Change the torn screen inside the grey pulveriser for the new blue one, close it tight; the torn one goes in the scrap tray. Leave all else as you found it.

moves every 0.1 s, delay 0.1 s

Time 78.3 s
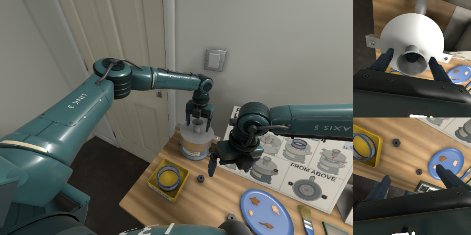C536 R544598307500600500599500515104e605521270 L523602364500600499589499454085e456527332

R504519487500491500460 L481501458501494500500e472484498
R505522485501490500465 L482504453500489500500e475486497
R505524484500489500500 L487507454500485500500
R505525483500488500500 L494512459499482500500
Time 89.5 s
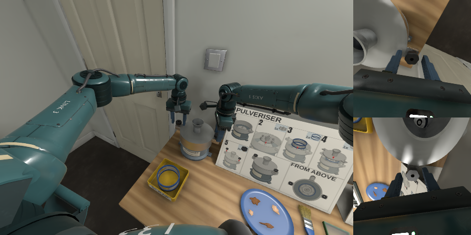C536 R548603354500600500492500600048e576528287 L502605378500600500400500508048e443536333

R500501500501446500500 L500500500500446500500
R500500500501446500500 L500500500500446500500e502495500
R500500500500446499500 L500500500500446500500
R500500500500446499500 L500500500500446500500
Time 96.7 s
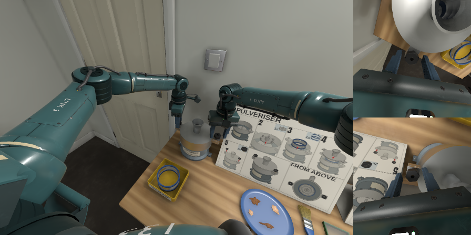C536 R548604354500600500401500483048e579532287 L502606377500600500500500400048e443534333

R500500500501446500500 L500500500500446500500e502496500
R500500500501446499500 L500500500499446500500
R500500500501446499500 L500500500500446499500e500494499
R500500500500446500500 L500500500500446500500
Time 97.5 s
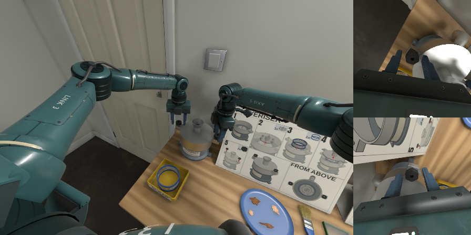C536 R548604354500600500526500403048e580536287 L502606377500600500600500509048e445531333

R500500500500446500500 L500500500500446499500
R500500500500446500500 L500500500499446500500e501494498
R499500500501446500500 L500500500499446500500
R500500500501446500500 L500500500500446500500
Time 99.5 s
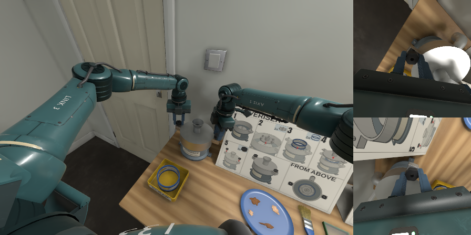C536 R548604354500600500488500401028e580535287 L502606377500600499596500472028e445531333

R501500499499554501500 L499500499501554500500
R501500499499554501500 L499500499501554500500e496503500
R501500499499554501500 L499500499500555500500
R501500499499554501500e497494500 L499500499500555500500e497502500
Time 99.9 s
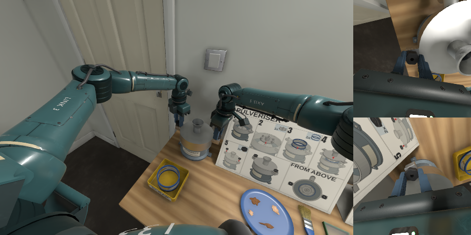C536 R548604354500600501419501442028e579534287 L502606377500600500544500410028e444534333

R500500498499554501500 L499500499500554500500
R500501498499554501500 L499500499500554500500
R500501498499554501500 L499500499501554500500e499502501
R500501498499555502500 L499500499501554500500
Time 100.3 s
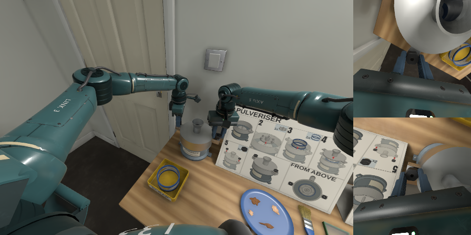C536 R548604354501600500405501531028e578532287 L502606377500600500454499411028e444535333

R500501498499554502500 L499500499501554500500
R500501498500554501500 L499500499501554500500e497502500
R500501498500554501500 L499500499501554500500
R499501498500554501500 L499500499500555500500
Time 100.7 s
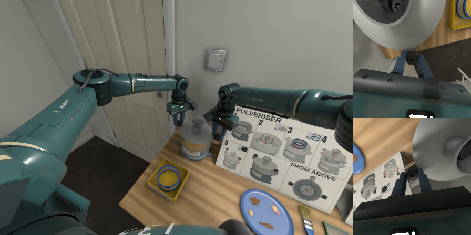C537 R548604354501600500449500586028e577530287 L502606377499600500407499464028e443536333

R499501499500554501500 L499500499500555500500e499500500
R499501499500554501500 L499500499500554500500
R499501499500554502500 L500500499500554500500
R499501499500551501500e496494500 L500500499500550500500
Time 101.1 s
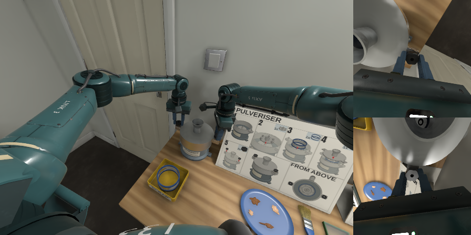C536 R548604354501600500529500596028e576528287 L502606377500600500411500545028e443537333

R499501499500531501500 L500500499500531500500
R499501499500510501500 L500500499500511500500
hold
R499501499500500501500
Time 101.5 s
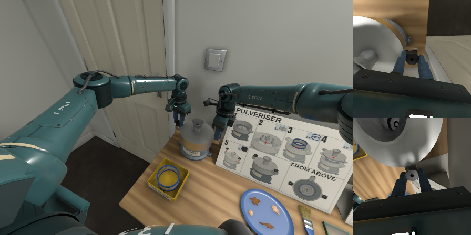C536 R548604354501600500555500584028e575526287 L502606377500600500426500568028e442538333

hold
R499501499500500501520 L500500499500499500520
R499501499500499501500
R500500500500497501500 L500500500500497500500
R501499501500493500500 L499500501500493500500
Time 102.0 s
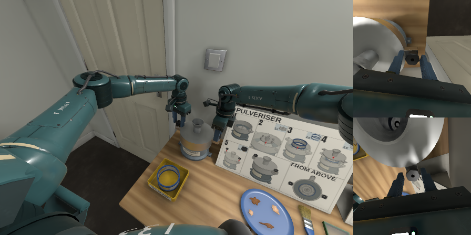C536 R548604354500600500553500585048e575527288 L502606377500600500425500566048e442538333

R500500500500487500500 L500500500500487500500e499496499
R499500500500471500500 L500500500500471500500
R500500500501454500500 L500500500500455500500
R501500500501447500500 L500500500500447500500e501497500
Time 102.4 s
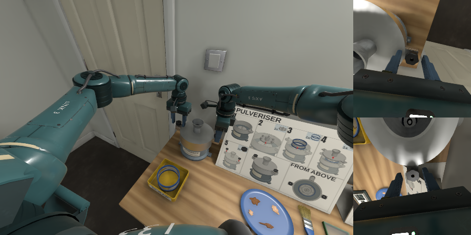C536 R548604354500600500502500600048e576528287 L502606377500600500402500519048e443537333

R500500500500446499500 L500500500500446500500
R500500500500446499500 L501499500500446500500
R500500500501446500500 L500500500500446500500e502495500
R500500500501446500500 L500500500500446500500
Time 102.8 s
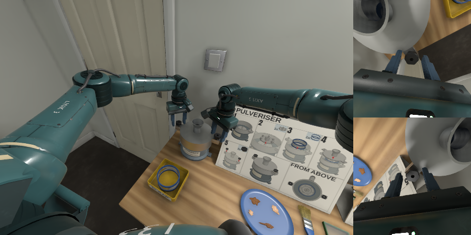C536 R548604354500600500428500569048e578531287 L502606377500600500420500440048e443536333

R500500500500446500500 L500500500500446500500
R500500501500446499500 L499501500500446500500
R500500501501446500500 L499500500500446500500e501496500
R500500500501446500500 L500500499500446500500
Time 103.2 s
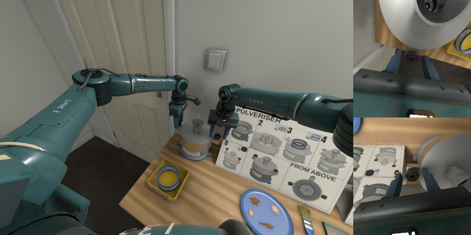C536 R548604354500600500400500504048e579533287 L502606377499600500480500402048e443535333

R500500499500446499500 L501499500500446499500e501496500
R500500500500446499500 L500500500500446499500
R500500501501446500500e501501500 L500500500499446500500e502497500
R500500500500446500500 L500500500499446500500
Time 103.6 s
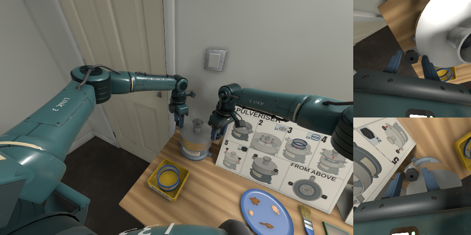C536 R548604354500600500430500429048e579534287 L502606377500600500559500419048e444533333

R500500500500446500500 L500500500500446500500e502495500
R499500500500446500500 L500500500500446500500
R501500500501446500500 L500500500500446500500
R500500500501446500500 L500500500500446500500e502494499
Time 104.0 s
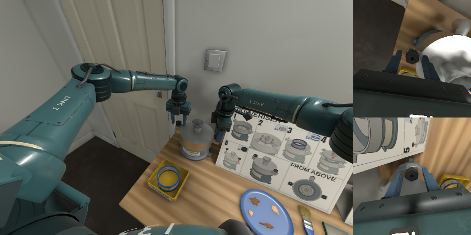C536 R548604354500600500516500401048e580536287 L502606377500600500600500499048e444532333

R500500500501446499500 L500500500500446500500
R499500500500446499500 L501499500500446499500
R500500500500446499500 L500500500499446499500e502496500
R500500500500446500500 L499500500499446500500
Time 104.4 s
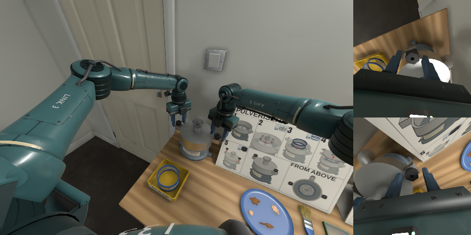C536 R548604354500600500577500436048e580537287 L502606377501600500576500566048e445529333

R500500500500446500500 L500500500500446500500
R500501500500446500500 L500500500500446500500e503493499
R500500500501450500460 L500500500500450500460
R500500500501470500460 L500500500500470500460
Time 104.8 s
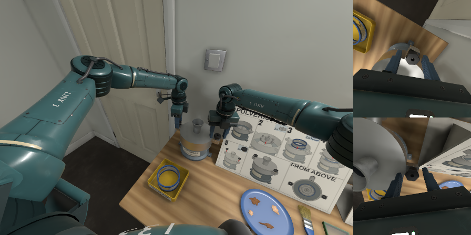C536 R548604354500600500599500512048e581539287 L502606377500600500505500600043e446527332

R500500500500492499460 L500500500500492500460
R500500500500504499461 L500500501500504500466
R500499500500513500500 L500500499500513500500
R500499500500530501500 L500500499500530500500
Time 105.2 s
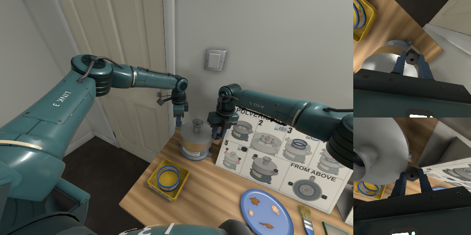C536 R548604354500600500600500504028e581539287 L502606377500600500512500599028e446527332

R500499500500546501500 L500500499500546500500e498503500
R500499500499553501500e498494500 L500500499500553500500
R500500500499554501500 L500500499500555500500
R500500500500554501500 L500500498501555500500
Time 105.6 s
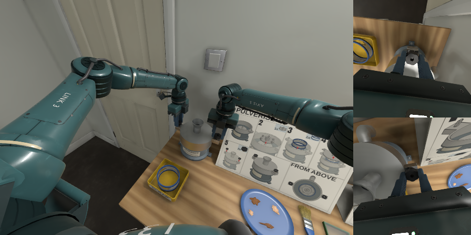C536 R548604354500600500579500439028e580537287 L502606377500600500573500569028e445529333

R500500500500554501500 L500500498501555500500e496503500
R500500500500554501500 L500500498500555500500
R500500499500554501500 L500500498500555500500
R500500499500555501500 L499500498500555500500e497503500
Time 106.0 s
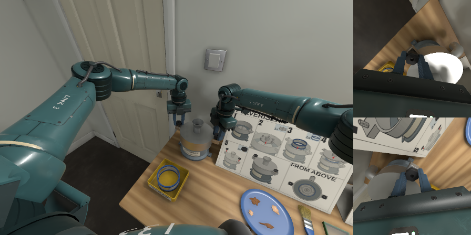C537 R548604354501600500499500400028e580536287 L502606377500600500599500483028e444532333

R500500499500555501500 L499500498500555500500
R500500499500554501500 L499500498500555500500
R500500499500554501500 L499500498500555500500e498503500
R500500499500554502500 L499500498501555500500
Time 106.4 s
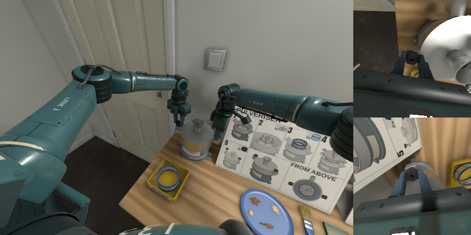C537 R548604354501600500432501426028e579534287 L502606377500600499562499422028e444533333

R500500499500554502500 L499500499501555500500
R500500499500554501500e498494500 L499500499500555501500e499502500
R500500499499554501500 L499500499501555501500
R500500499499554501500 L499500499501555500500
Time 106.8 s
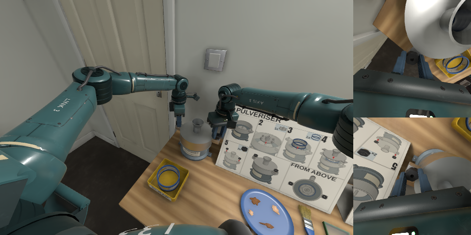C536 R548604354501600500401501510028e578532287 L502606377500600499474499404028e444535333

R500500499500554501500 L499500499501555500500e498500500
R500500499500554502500 L499500499501555500500
R500500499500555502500 L499500499501555500500
R500500499500554501500 L499500500501555500500e498502500
